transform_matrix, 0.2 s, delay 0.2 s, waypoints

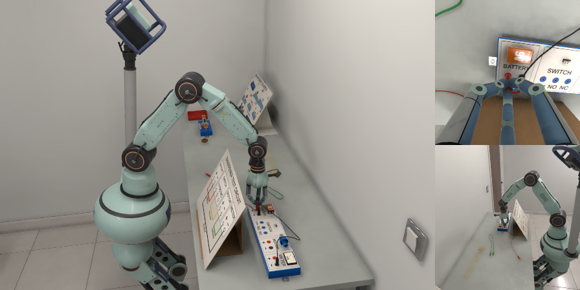R 444 -149 77, -1 -3 -100, -39 -92 3, 0, tips 0 -7 147, 8 5 147, -7 5 147. Base. Camera 150 -1453 1054, 9 88 -47, 99 -13 -4
matrix: 0.922 -0.386 -0.012 0.444 -0.386 -0.922 -0.033 -0.149 0.002 0.035 -0.999 0.077; gripper: 0.000; thumb: 0.000 -0.007 0.147; index: 0.008 0.005 0.147; middle: -0.007 0.005 0.147
base: 0.000 0.000 0.000

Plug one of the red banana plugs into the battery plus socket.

matrix: 0.922 -0.386 -0.021 0.444 -0.386 -0.922 -0.036 -0.149 -0.006 0.041 -0.999 0.081; thumb: 0.000 -0.001 0.144; index: -0.001 0.000 0.143; middle: 0.000 0.000 0.143
base: 0.000 0.001 0.000
